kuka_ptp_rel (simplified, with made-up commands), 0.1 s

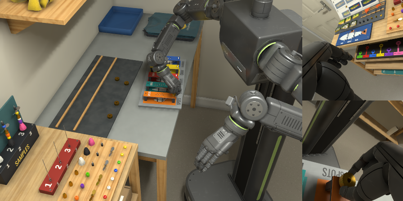R joints 22 66 -60 111 94 -70 -100, 272 -245 889, 0 0 -100, -64 77 0, 11, tips 13 23 104, 13 55 105, 5 38 52, -9 35 47, -18 35 43. L joints 117 104 -102 136 -109 77 -137, 381 390 1194, 0 0 -100, -99 -17 0, 81, tips 13 10 103, 18 -89 104, 3 -90 105, -11 -90 102, -24 -88 86. Torso joints 861. Base. Camera 698 927 1963, -19 -72 -67, -96 27 -2

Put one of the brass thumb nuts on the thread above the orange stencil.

R: PTP_REL {A1 -2.09, A2 1.86, A3 0.80, A4 1.06, A5 0.72, A6 5.32, A7 4.34}
R: GRIP(0.0)
